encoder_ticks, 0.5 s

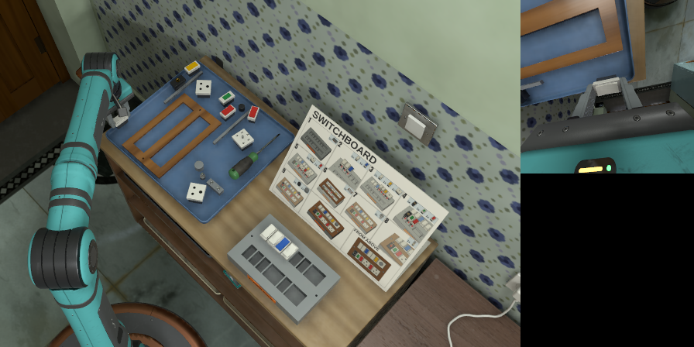R joints -37 5 99 0 76 -43, 579 388 61, 0 0 -100, -99 17 0, 44. Camera 33 -493 1500, 39 27 -88, 58 -82 0
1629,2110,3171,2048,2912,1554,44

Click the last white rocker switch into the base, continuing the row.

1751,2014,3223,2047,2957,1433,34
